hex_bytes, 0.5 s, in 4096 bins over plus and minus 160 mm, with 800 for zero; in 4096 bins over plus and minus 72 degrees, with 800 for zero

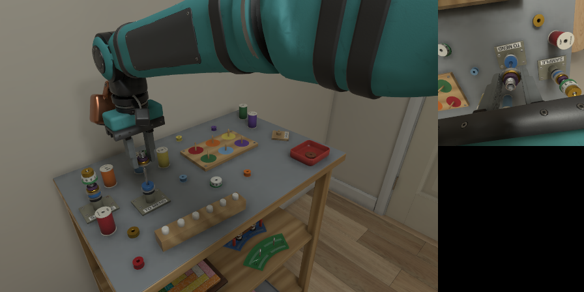R -180 329 529, 0 100 0, -75 0 -66, 31. Camera 456, -1 50 87, 100 3 0

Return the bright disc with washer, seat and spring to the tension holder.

7FC7FD8A4800800801C5F
